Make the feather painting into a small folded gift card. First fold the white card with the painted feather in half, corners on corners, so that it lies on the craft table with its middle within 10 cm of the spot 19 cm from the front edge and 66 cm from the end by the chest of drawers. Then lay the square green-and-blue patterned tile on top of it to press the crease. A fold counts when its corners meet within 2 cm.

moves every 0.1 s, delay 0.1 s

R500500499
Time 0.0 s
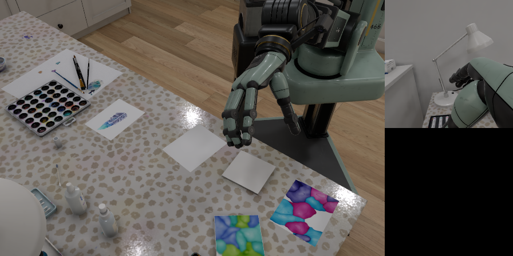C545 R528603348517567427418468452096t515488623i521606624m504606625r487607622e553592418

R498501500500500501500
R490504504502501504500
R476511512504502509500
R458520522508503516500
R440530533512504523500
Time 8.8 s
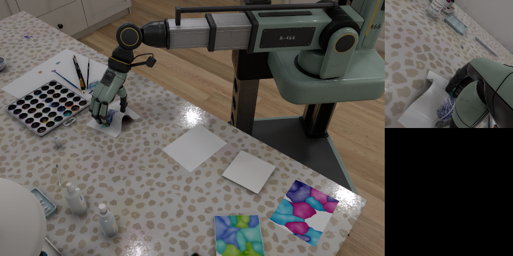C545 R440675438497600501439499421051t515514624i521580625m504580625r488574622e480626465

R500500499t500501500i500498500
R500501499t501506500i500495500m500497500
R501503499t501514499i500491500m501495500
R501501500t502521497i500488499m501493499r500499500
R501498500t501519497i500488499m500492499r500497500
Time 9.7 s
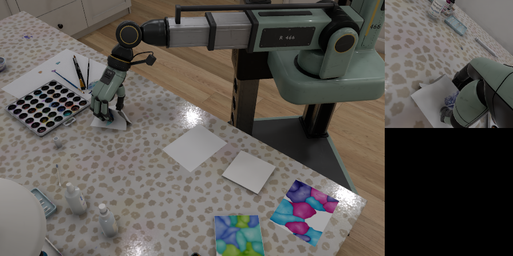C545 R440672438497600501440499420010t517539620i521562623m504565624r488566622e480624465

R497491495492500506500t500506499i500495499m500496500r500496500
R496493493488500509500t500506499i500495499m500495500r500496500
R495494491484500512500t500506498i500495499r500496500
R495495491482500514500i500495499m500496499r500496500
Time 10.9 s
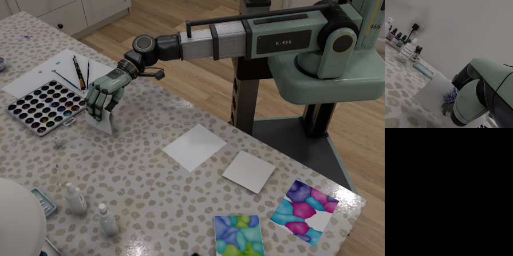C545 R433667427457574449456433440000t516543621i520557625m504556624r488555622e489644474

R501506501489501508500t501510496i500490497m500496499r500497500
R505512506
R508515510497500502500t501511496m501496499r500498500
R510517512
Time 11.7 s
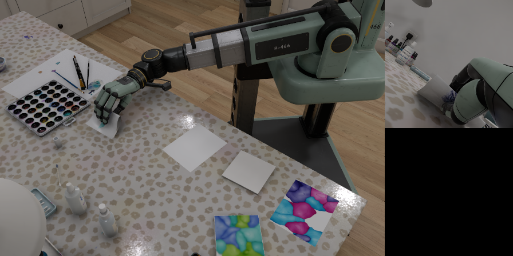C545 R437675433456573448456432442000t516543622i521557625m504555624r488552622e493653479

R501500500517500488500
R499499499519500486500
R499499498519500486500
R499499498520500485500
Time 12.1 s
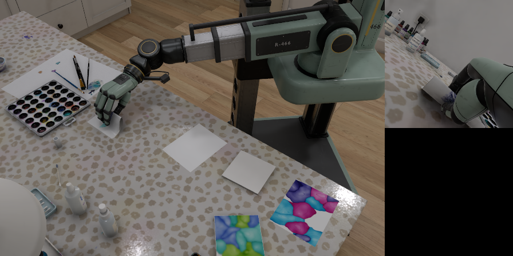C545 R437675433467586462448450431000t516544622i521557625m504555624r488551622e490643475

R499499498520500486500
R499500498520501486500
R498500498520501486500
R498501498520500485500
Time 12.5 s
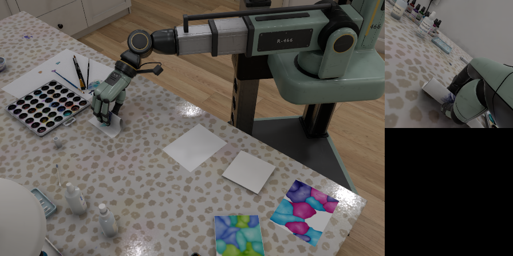C545 R437675433484598485441479422000t516543622i521557625m504555624r488551622e484633469

R499501498520500485500
R499502497519500486500
R500502497517500488500
R500503498513500491500m500496499
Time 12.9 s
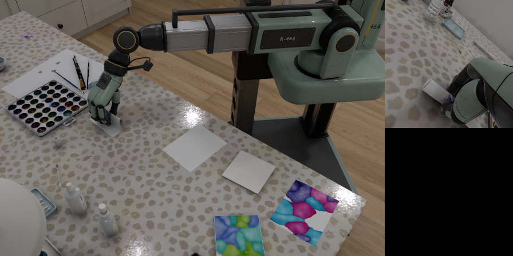C545 R437675434498600504439502421000t516543622i521557625m504554624r488551622e476625460

R500503499508500494500
hold
R501504500502499498500
hold
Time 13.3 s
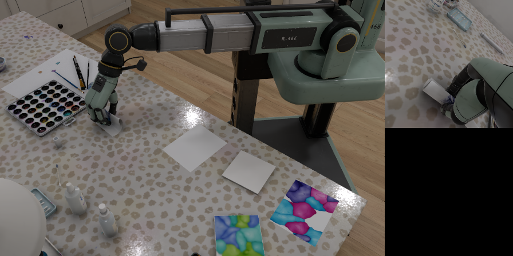C545 R437675434503599510440510421000t516542622i521556625m504554624r488551622e474623458

hold
hold
R502503500502500499500t500509496i500493497m500499499r500503500
R502502501503500497500t499494501i500505500m500510501r499511501
R503501502505500496500t499478502i500518501m500521501r500522501
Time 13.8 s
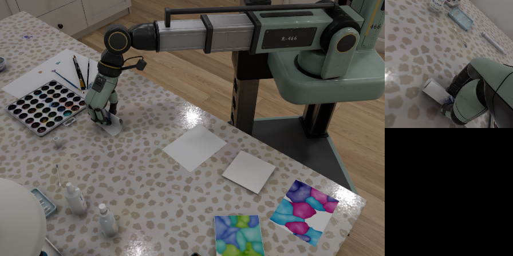C545 R437675434505599512440513421004t516539623i521558624m504558624r487558622e473623457

R504499502506499495500t499474502i500519501m500519501r500525500
R504498502506499495500t499476501i500519501m500516501r501516499
R504499502506499495500i501519500m500512500r500508499
R503499502506500495500t500496500i501517500m501510500
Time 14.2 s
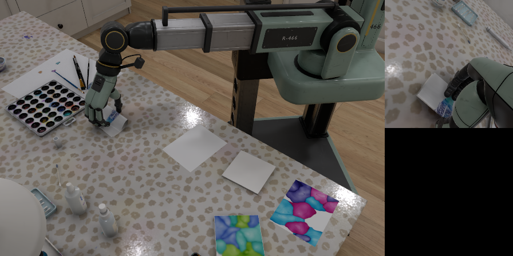C545 R439674436510598519441521422050t515513624i521576624m504578625r488578622e472621455

R504498502507500495500t500502500i501514500m501508500
R503498502507500495500i501511500
R504498502507499495500m500501501
R504499502506499495500i500505501m500498501
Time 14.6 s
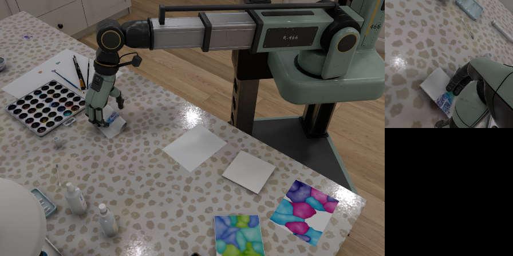C545 R440672437514596526442529424055t515515624i521585624m505585625r487579622e470619453

R504499502505499496500i500502501m499496500
Ri500499501m499496500
R502501500502500498500i500496501m500496500
Ri500495501
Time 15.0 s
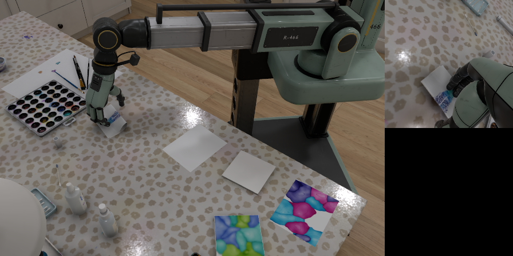C545 R440672438518594529443534425052t515515624i521584626m504579625r487579622e469618452

R501502499i501495501
Ri501495500
hold
Ri500498500
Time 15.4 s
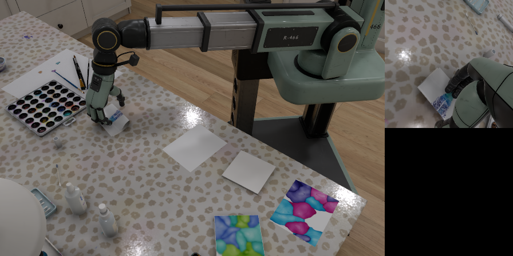C545 R441672438518594530443535426048t515515624i522578626m504578626r487579622e468618452

Rt500502500i500497500m500497500r500497500
R500500497500499500500t500505500i499494500m500494500r500494500
R499500496t500509500i500493500
R498500495t500504500i500493500m500495500r500494500
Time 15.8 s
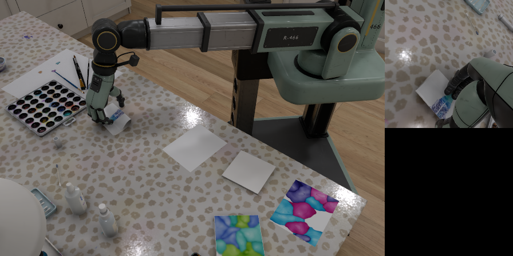C545 R440672437518594530444535425036t515521624i521571626m504573626r487574622e468618451

R498500496498499501500t500504500m500495500r500494500
R499500497494500504500t500504500
R500501499490500507500t500505499i500496499m500499499r500494500
R501502500487500509500t500499500i500500499m500499500r500497500
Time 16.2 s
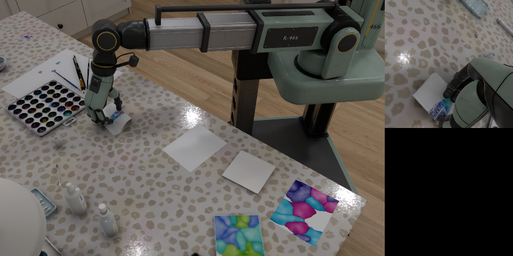C545 R440673436515596525443528423028t515525624i521567625m504569625r487568622e469619453

R501503500486500510500t500499500i500499500r500500499
R501504500485500511500t500503500i500498500m500498500r500499500
R501504500485500511500t501509498i500495499m500498499r500496500
R501504501486500510500m500498499
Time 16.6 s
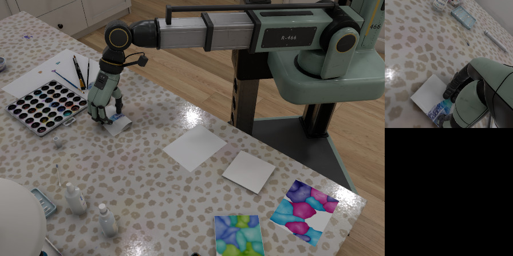C545 R439674436502600508441508420024t515527624i521564625m504567625r487565622e476623461

R501503501489500509500t500505499i500498500r500496500
R501502500493500506500t500500501
Rt500497501i500501501
Rm500499501r500499500
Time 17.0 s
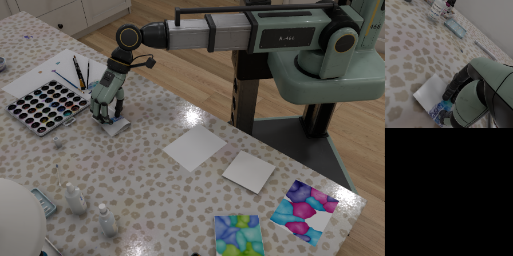C545 R439675436494600498441495420018t516531623i521562625m504566624r487561622e480627465

Rr500498500
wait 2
R500502499
R500505499
R500506499
R500507499
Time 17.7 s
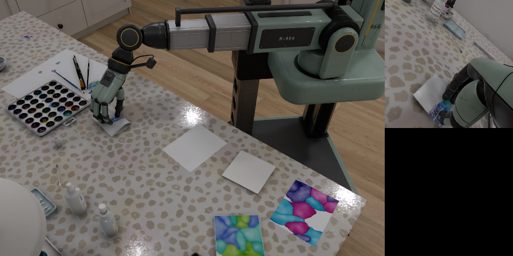C545 R439675436494600498441495420019t516531623i521563625m504565625r487559622e480627465

R500507499
R500508499
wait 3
R500501499t500497502
R500500499t500495502i500502500m500501500r500503500
R500493499t500494501i500505500m500503500r500508500
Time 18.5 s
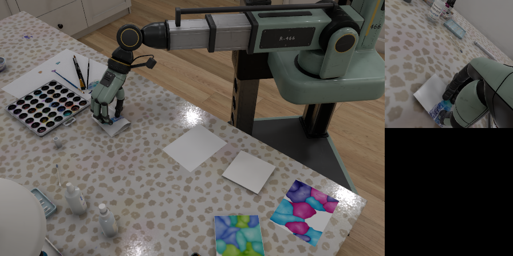C545 R439675436495600498441495420020t516530624i521564625m504566625r487561622e480627465

R500484499t499493501i500506500m500504500r500509500
R500472499t499494500r500508500
R501465499t500496500
R504465495t500499500
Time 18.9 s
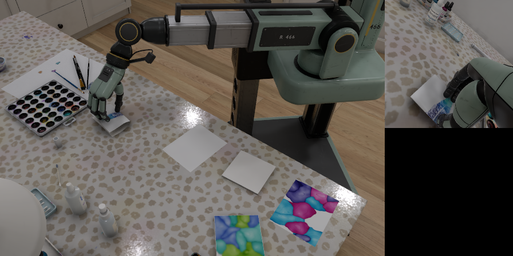C545 R439668436494600498441495420031t515524624i521569625m504569625r487570622e480621465

R509468490500499502500
R518476480501496504500
R527483471502494506500
R536491460503493508500
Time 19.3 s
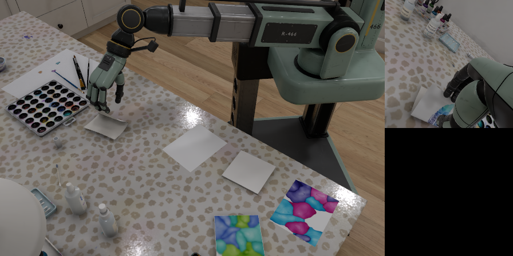C545 R445658429490599499444494417031t515524624i521569625m504569625r487570622e485614461

R542496454504492509500
R546500450504491510500
R547501449504491510500
R547501449503490510500
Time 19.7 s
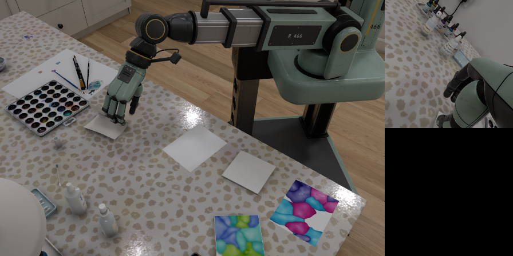C545 R457658415480598503452492412031t515524624i521569625m504569625r487570622e501614448

R547501449503490510500
R547501449503490510500
R547501449503491510500
R547501449503491510500
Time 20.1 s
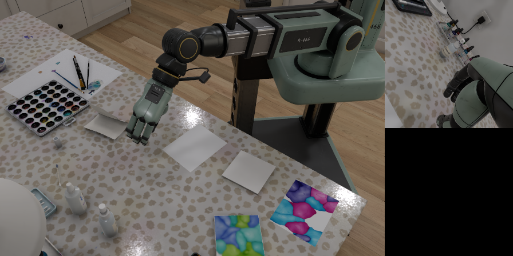C545 R474658395466594504465491407031t515524624i521569625m504569625r487570622e517616435

R547501449503490510500
R546501449504490510500
R546501449504490510500
R546501449503490510500
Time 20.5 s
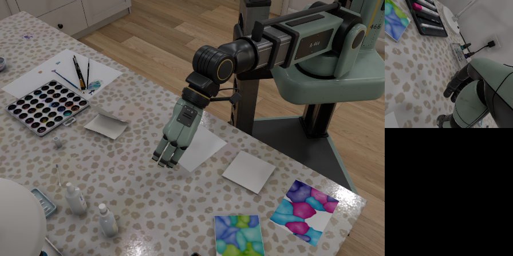C545 R489659378455589504476493403031t515524624i521569625m504569625r487570622e531618422

R547501450503490510500
R547501450503490510500
R547501450503491511500
R547502449503491510500
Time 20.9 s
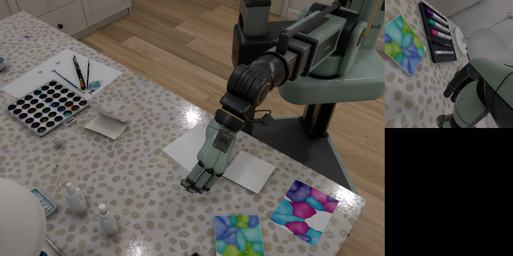C545 R502659363445584503487494401031t515524624i521569625m504569625r487570622e545620409

R546502450503491510500
R542502454503491509500
R537501460503492508500
R528501470502494506500
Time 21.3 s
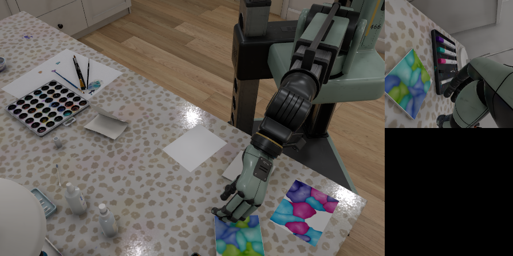C545 R516659347436577500497497400031t515524624i521569625m504569625r487570622e558622397

R519500479501496504500
R510500489501497502500
R504500495
hold
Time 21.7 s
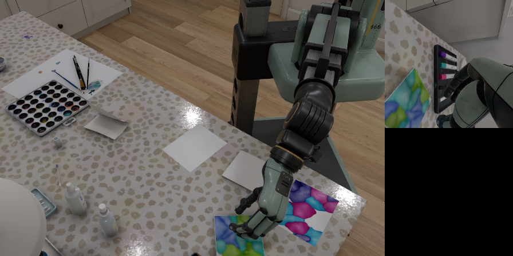C545 R521659341433574499501499400031t515524624i521569625m504569625r487570622e561622393

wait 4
R499500500
hold
hold
R500500500
hold
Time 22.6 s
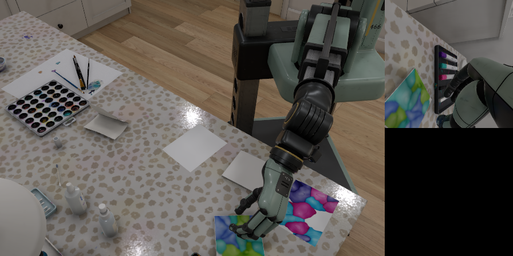C545 R521659342433574498501499400031t515524624i521569625m504569625r487570622e561622393

hold
Rt500499501i500502501
Rt500492502i499511502m500492494r500495497
Rt500479502i497521502m501478477r501478485
Rt500473499i495530498m501477462r502472467
Rt500473497i495523497m501486462r503477454
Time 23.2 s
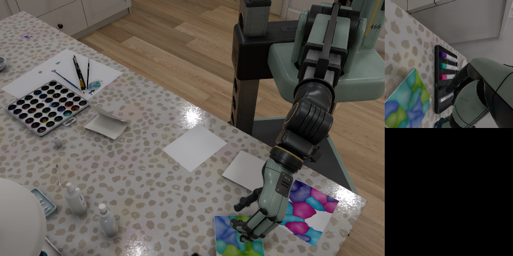C545 R521659342433574498501499400050t515505626i519591627m505548602r488549605e561622393

Ri498515497m501495477r502491461
Ri498506498m501497490
Ri499502499m500499494
Rm500500495
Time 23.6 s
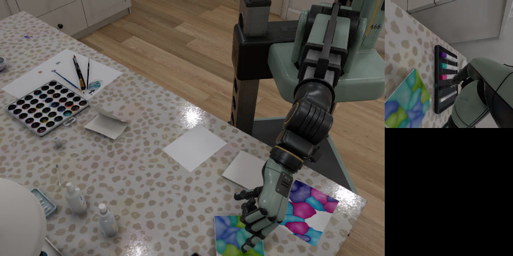C545 R521659342433574498501499400070t515488623i515604624m506543576r490540567e561622393

R500500500500500499500
R500501500500500497500
R499504500500500493500
R498508499500500487500
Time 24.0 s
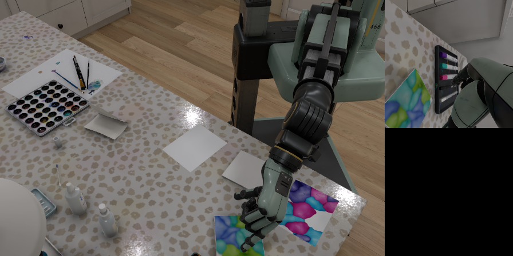C545 R521660342436576498501499400070t515488623i515603625m506544575r490540567e560622393

R498511499500500482500
R498512499500500478500
R497513499500500476500
R497514499500500475500
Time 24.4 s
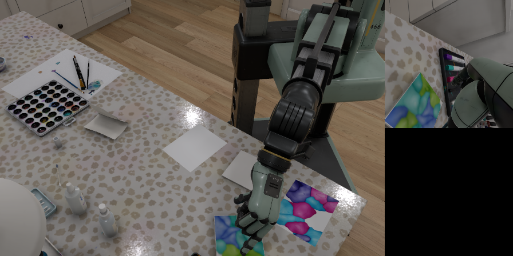C545 R521665342458591498501498400070t515488623i515603625m506544575r490540567e552621392

R497515500501500475500
R497515500501500475500
R497514500501500477500
R498511499500500482500
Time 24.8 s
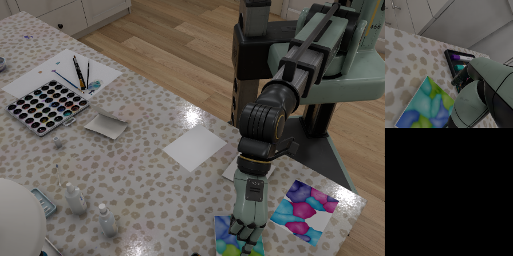C545 R521670342482598499500499400070t515488623i515603625m506544575r490540567e540623391

R498508500500500487500
hold
hold
R500500499500500499500
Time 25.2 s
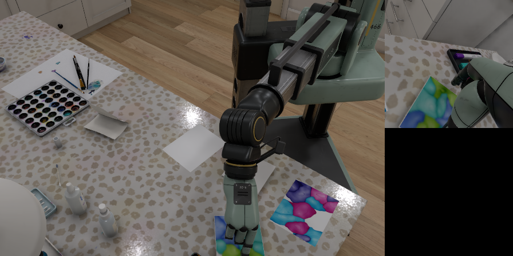C545 R521672342493600498500498400070t515488623i515603625m506544575r490540567e535624391

hold
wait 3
R501500500
hold
hold
